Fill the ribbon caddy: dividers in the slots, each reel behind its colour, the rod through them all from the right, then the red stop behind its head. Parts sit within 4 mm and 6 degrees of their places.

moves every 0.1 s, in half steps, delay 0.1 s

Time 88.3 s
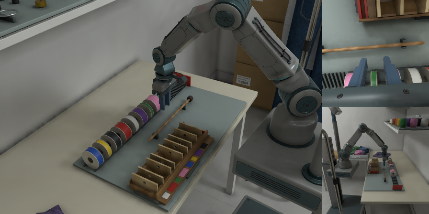C534 R498693534501600498448499415029e547579488

R418500563
R429508555
R443512544
R464512528
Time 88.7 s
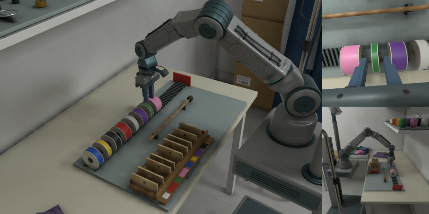C534 R482694546501600498448499415029e538590496

R484510512
R497506502
hold
hold
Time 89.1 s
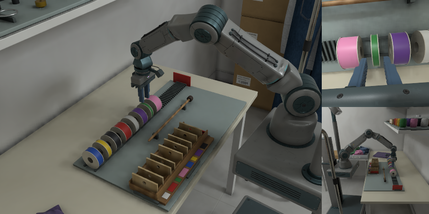C534 R480696548501600498448499415029e536592497

hold
R500518500
R499538498e484522499
R499544498
R499538498
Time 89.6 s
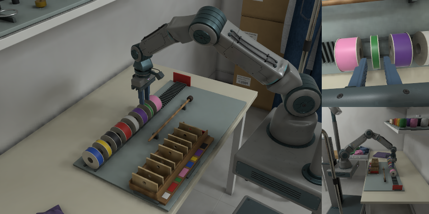C534 R480701547501600498448499415029e534595497

R500522500
hold
hold
R500498500500500500480
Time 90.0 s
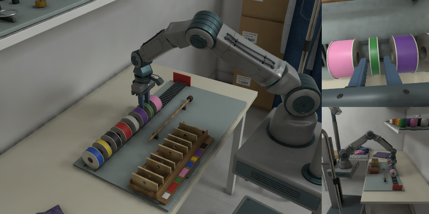C534 R480705547501600498448499415029e533597498

hold
hold
hold
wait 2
R503478500500500500504
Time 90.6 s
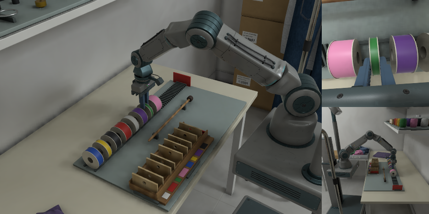C534 R480705547501600498448499415016e533597498

R502452499
R502424496
R505410491
R520414467
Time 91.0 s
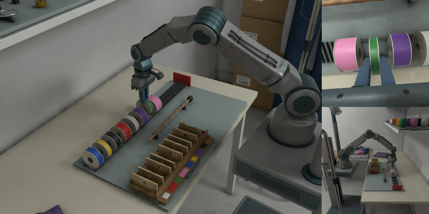C534 R480693547500600498448499415016e538589495

R535430438
R543458414e548442438
R542482400
R533496392
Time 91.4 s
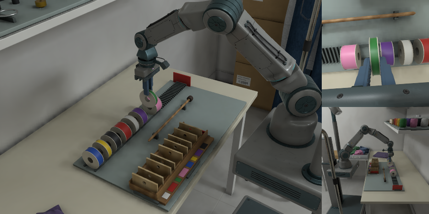C534 R488681533500600499448499415016e548577484

R524498391
R517500388
R513500386
R512500385
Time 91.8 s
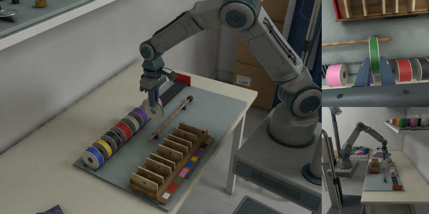C534 R493680509501600499448500415016e556571472

R513500386e530488447
R512502387
R512502387
R513508392
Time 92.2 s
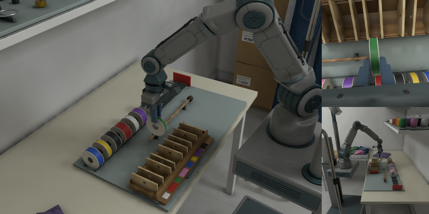C534 R495680485501600499448500415016e563569462

R515514398
R514518416
R511516439
R504512469
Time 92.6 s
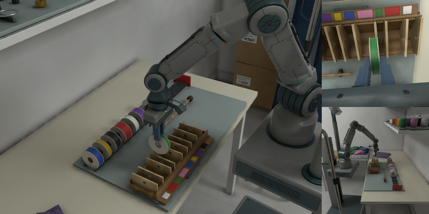C534 R498683465501600500448500415016e565569455

R501508492
R500504500
hold
hold
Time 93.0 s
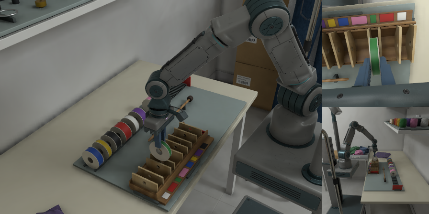C534 R499685463501600499448500415016e565569454

hold
R500508503
R498516501
R500522500
R500524500
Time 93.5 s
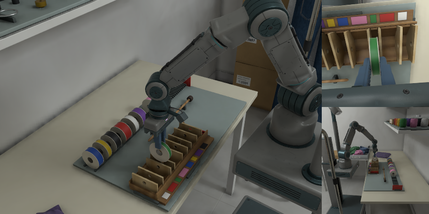C534 R498687463501600499448500415016e563571454

R501534502
R500542500
R500546500
R500542500e474522490
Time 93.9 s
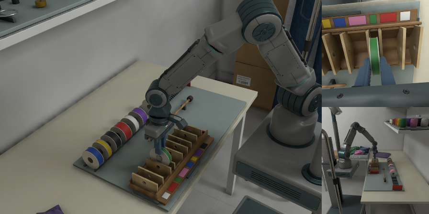C534 R499695463502600499448500415016e559574453

R500532500e481518492
R500522500e489512496
Re494506499
R500502500
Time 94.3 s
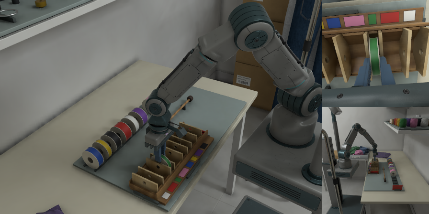C534 R499701463501600499448500415016e556577452

hold
hold
R500500500500500500514
hold
hold
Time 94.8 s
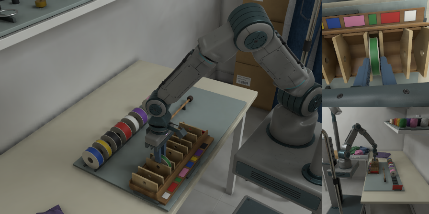C534 R499701463502600499448500415030e556577451

R500500500
R498488501
R497468502
R483460508500506500540
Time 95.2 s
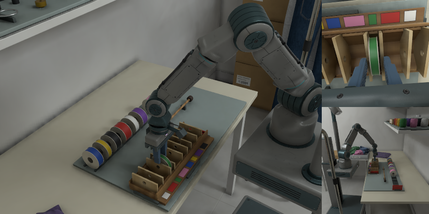C534 R498700463502600499448500415030e557576452

R464468515500520500540
R452482519500530500540
R453494518500534500534
R459498519500538500500
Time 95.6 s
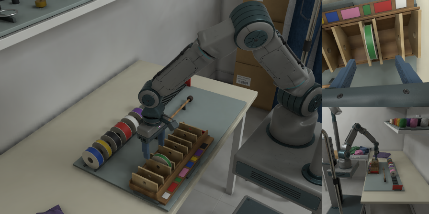C534 R491694466502600499435500424086e554578452

R459500519500538500500
R459500519500538500500
R459500516500538500500
R461500515500538500500
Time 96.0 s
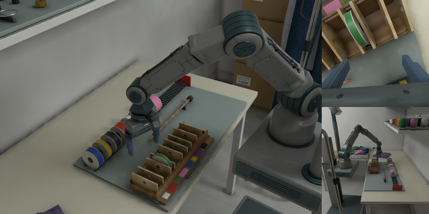C534 R483694470502600499418501442096e550582451

R459500516498538501500
R461500518500538503500e475530494
R461500518501538502500
R460500513500538500500
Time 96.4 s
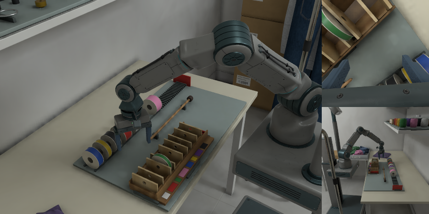C534 R474694473501600499405501468096e545588450

R459500516500538500500
R461500518500538500500
R461498518500538500500
R459500516500538500500
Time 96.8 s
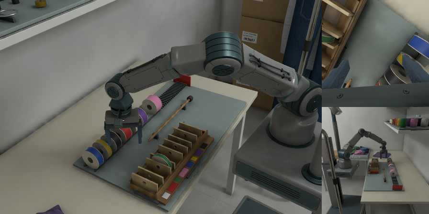C534 R465694477502600499400502499096e538597451

R459502516501538502500
R461502518501538502500
R461504518498538501500
R458506517498536501500
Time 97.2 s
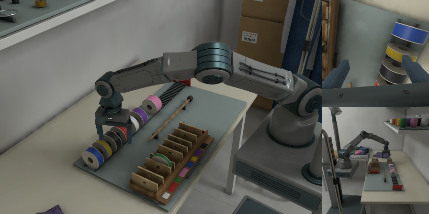C534 R456694480501600499404502527096e532605454

R456508519500536500500
R455510517501532502500
R453516518501522502500
R464516515500510500500
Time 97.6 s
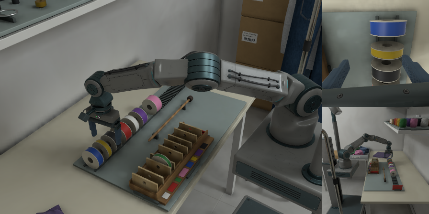C534 R447697484501600499413501550096e526615459

R482512509
hold
R502500499
hold
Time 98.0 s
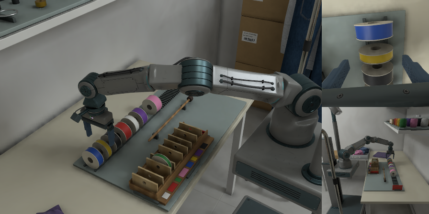C534 R443699486501600499415502552096e524618462

hold
R500500500
R498510501
R498528501500502500500
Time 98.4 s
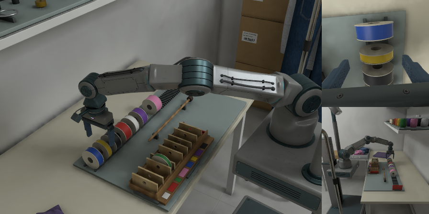C534 R443699486501600499415502552096e524618462

R498544501e492528496
R498550501
R500550500
R501544502
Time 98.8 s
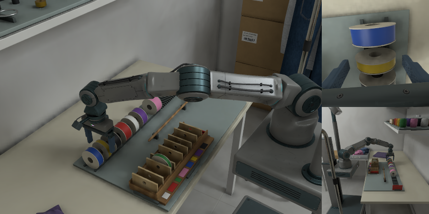C534 R443709486501600499415502553096e522624461

R501530502
R500514500
hold
hold
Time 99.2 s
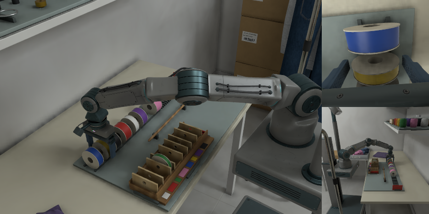C534 R443713486501600499415502553096e522626461

R500498500500500500474
hold
hold
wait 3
R501480502
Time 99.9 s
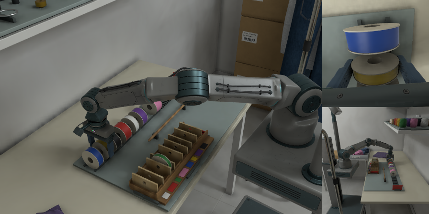C534 R443713486501600499415502553079e522626461

R503456500
R507430500
R515416496
R541422491
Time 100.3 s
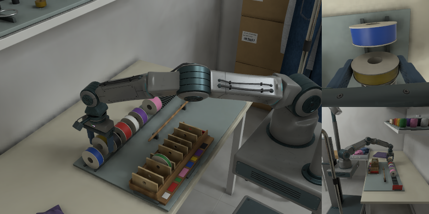C534 R444703486501600499415501553079e525617460

R570438486e548416451
R591462488e559416445
R604480494e561420455
R608492503499500498500e561426468
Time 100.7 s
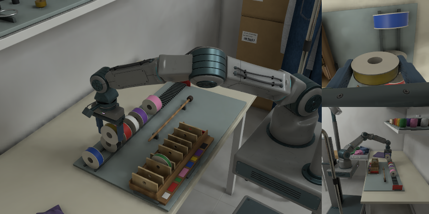C534 R456692484501600499415501553079e533604453

R610494509e560432476
R608494513
R608494516
R609496517
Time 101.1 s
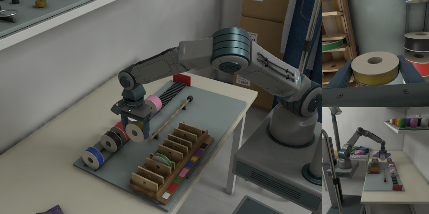C534 R479690485501600498415501552079e546589447

R607498518
R602504515
R594510511
R577516509
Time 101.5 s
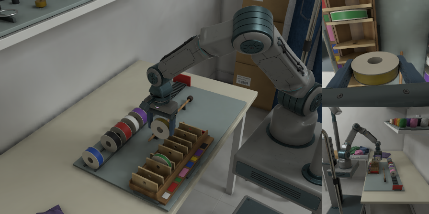C534 R504690488501600499415501552079e560574449

R556516505e518486501
R530512502
R510508500
hold
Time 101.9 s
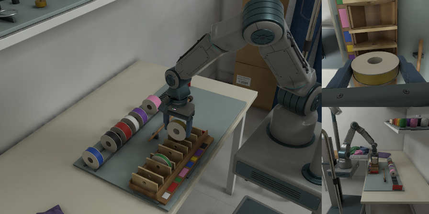C534 R514693489501600499415502552079e563573450

hold
R500500500
hold
hold
R500508500
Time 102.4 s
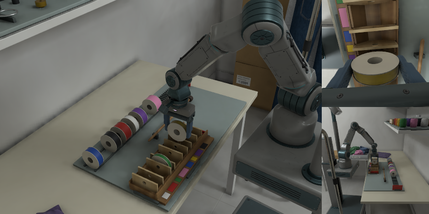C534 R514694489501600499415502552079e562573450

R500516500
R498522501
R500524500
R500532500
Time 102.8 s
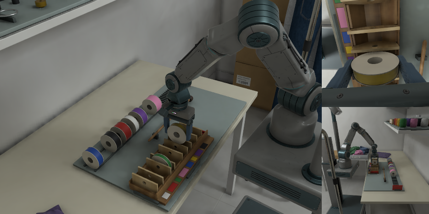C534 R514698489501600499415502552079e559575450

R500542500
R498546501
R500544500
R500534500
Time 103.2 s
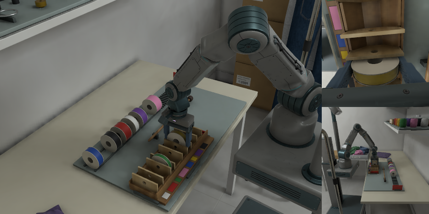C534 R514707489501600499415502552079e553579451

R501522502
R500510500
hold
hold
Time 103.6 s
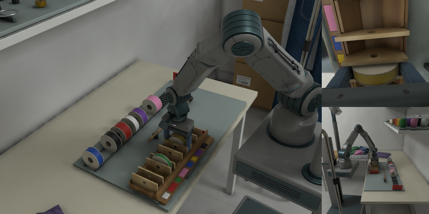C534 R514710489501600499415502552079e551581451

R500500500
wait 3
R500500500500500500517
hold
hold
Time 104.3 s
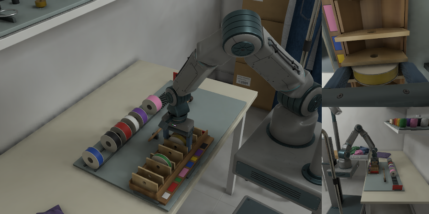C534 R514710489501600499415502552096e551581451

hold
R500492500
R500476500
R498456501
R492436506
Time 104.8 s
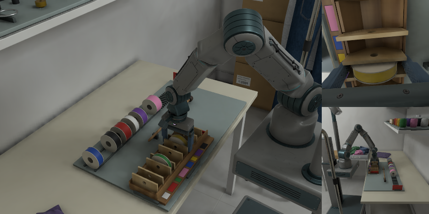C534 R514707489501600499415502552096e554578451

R476430518
R452444537
R431466551
R419488559
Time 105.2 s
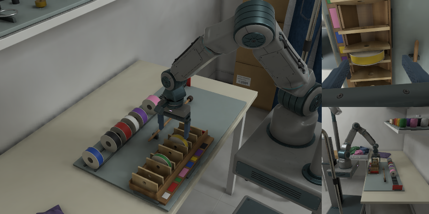C534 R509695493501600499415502552096e557575452

R418498561e438546525
R418502561
R417504559
R418504561
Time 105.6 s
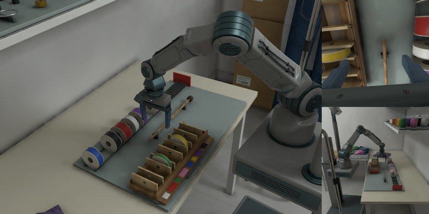C534 R491693505502600499415502552096e545584458

R419506559
R423512554
R431516548
R446518539e467548536
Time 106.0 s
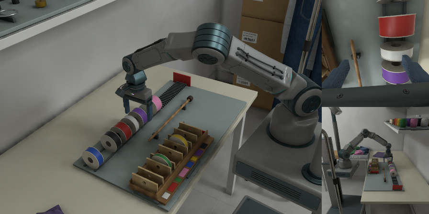C534 R472696519502600498415502553096e531599470

R465514527e477536523
R484510512e489518509
R494506502
hold
